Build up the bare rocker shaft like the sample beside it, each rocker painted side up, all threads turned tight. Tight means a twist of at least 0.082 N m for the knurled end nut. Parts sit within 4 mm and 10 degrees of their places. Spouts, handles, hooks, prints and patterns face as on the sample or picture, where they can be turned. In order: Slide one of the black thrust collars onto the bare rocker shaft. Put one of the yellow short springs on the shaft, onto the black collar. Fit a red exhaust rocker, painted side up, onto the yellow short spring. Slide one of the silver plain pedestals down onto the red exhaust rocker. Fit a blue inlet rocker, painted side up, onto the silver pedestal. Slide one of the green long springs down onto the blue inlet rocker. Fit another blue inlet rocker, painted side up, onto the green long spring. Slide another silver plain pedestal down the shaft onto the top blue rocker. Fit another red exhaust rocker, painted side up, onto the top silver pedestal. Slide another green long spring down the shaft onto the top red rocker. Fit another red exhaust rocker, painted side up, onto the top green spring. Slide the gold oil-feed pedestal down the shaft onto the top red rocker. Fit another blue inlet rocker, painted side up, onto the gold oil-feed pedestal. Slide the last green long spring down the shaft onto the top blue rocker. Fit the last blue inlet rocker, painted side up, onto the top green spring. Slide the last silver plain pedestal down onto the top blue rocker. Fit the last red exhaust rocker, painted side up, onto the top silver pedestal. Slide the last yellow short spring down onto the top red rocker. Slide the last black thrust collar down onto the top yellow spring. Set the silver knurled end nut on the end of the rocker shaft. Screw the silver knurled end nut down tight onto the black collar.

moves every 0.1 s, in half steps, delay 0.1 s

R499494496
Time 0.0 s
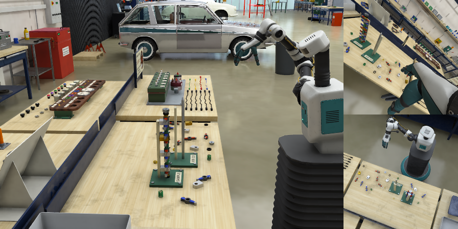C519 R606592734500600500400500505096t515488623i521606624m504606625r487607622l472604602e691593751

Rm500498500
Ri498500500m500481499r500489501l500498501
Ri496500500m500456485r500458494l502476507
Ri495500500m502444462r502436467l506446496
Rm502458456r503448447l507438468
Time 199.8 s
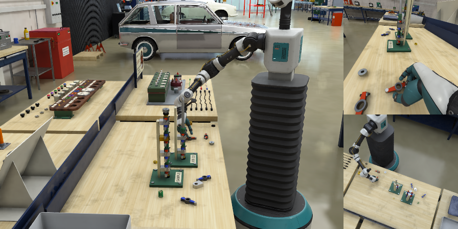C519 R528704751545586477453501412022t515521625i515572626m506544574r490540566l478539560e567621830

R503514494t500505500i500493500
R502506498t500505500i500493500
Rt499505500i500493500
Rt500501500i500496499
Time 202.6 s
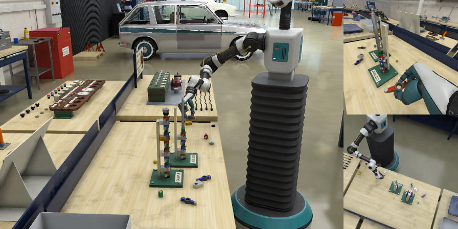C519 R526664725523587456411501454011t516527624i515561626m506545563r490544556l478542551e565614835

R504438446500542500500
R504440446500542500500
R504440446502542500500
R504442446502540500500
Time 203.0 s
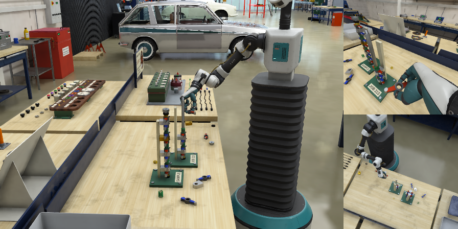C519 R526652715510586450402501481012t516527624i515561626m506545563r490544556l478542551e574633818

R504440444502540500500
R504440444500542502500
R504442444500542502500
R504444446502542500500
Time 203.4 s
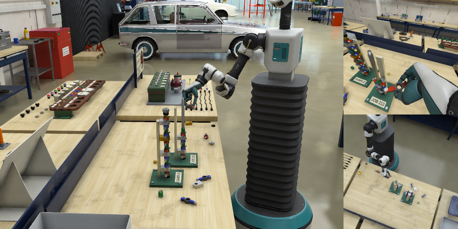C519 R526641704496586450400501509011t516527624i515561626m506545563r490544556l478542551e586643788

R504442446502540500500
R502440446500542500500
R502440444500542500500
R500444445500540500500
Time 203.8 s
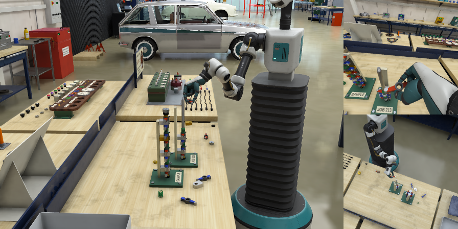C519 R525631694483587453407501536011t516527624i515561626m506545563r490544556l478542551e595639762

R501448450500536502500
R500456458500530502500
R499460464500526502500
R498468469500522500500
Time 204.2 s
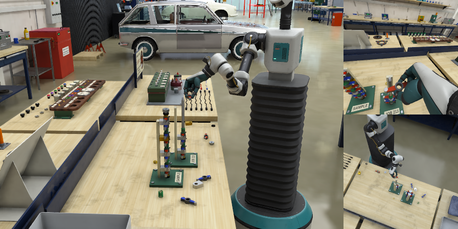C519 R525622684472587458417500556011t516527624i515561626m506545563r490544556l478542551e598628744

R500474476500518500500
R501480482500512500500
R502486488500508500500
hold
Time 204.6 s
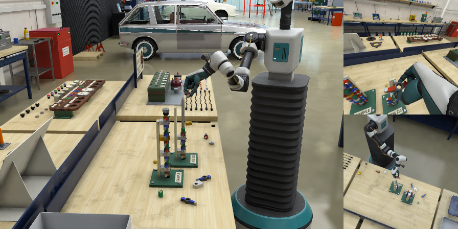C519 R524618679468587462424500565011t516527624i515561626m506545563r490544556l478542551e598620737

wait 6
R504494503
hold
hold
R504496503
hold
hold
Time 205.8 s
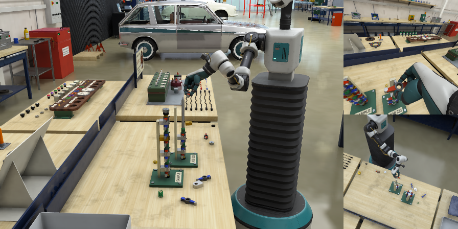C519 R524618679468587462425500566011t516527624i515561626m506545563r490544556l478542551e598619736

R492496501
R480496501
R469496502500498502500
R469498502
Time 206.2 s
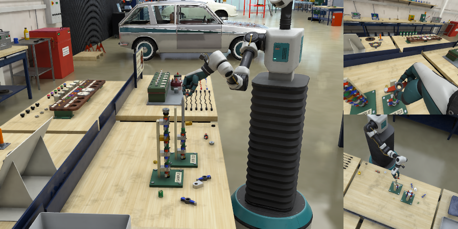C519 R521618679468587462425500566011t516527624i515561626m506545563r490544556l478542551e597618736

R478502501t500512497
R490502501
R498508502
R502514502
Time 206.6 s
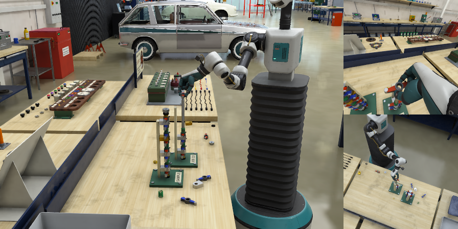C519 R517619679467587462424500565011t515527624i515561626m506545563r490544556l478542551e594617737

R504520503
R504520501
R504524501
R502530500
